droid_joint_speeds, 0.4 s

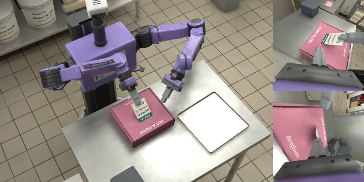R joints 142 21 77 129 53 95 -11, 414 2 1023, 79 2 -62, 62 1 79, 0. L joints 107 68 94 119 102 65 -36, 475 112 1027, 28 -71 -64, -93 -36 0, 0. Torso joints 618. Base. Camera 1240 -462 2440, -51 28 -81, 51 86 -2

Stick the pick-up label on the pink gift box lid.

[-0.05, -0.07, -0.05, 0.12, -0.11, 0.01, 0.19, 1.00, -0.10, -0.58, -0.06, -0.10, -0.32, -0.31, 0.54, 1.00, -0.001, 0.000, 0.000, 0.000]
